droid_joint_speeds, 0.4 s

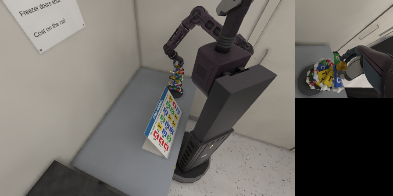R joints 114 -10 -146 94 121 -71 173, 426 -43 1065, -1 0 -100, -13 -99 0, 30, tips 12 19 104, 21 61 106, 4 61 106, -9 36 47, -18 35 43. Torso joints 836. Base. Camera -348 507 1752, 62 -22 -76, -38 -92 -5

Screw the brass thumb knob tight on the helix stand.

[0.02, -0.01, 0.00, 0.05, -0.07, 0.04, -0.02, 0.54, 0.000, 0.000, 0.000, 0.000, 0.000, 0.000, 0.002, 0.000, -0.002, 0.000, 0.000, 0.009, 0.001, -0.004, 0.009, 0.000, 0.000, 0.000, 0.000]
